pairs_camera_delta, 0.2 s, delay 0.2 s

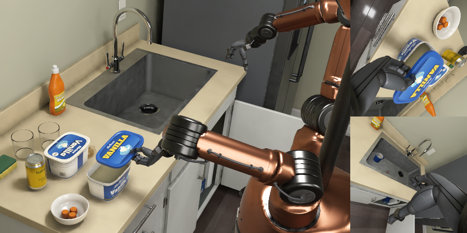R 234 -202 1787, -7 83 55, -63 -46 62, 81, tips 13 -10 103, 18 89 104, 3 90 105, -11 90 102. L -140 115 1552, -90 -29 34, 6 -84 -54, 0, tips 15 -40 101, 18 -52 103, 4 -50 100, -11 -63 102. Camera 1138, 7 -83 -55

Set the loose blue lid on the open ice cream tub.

R: position x=+0 y=+0 z=+0 | L: position x=-16 y=+4 z=-13 thumb thumb_x=+1 thumb_y=-10 thumb_z=-5 index index_x=+0 index_y=+5 index_z=-1 middle middle_x=+0 middle_y=+3 middle_z=-1 ring ring_x=+0 ring_y=+0 ring_z=+0
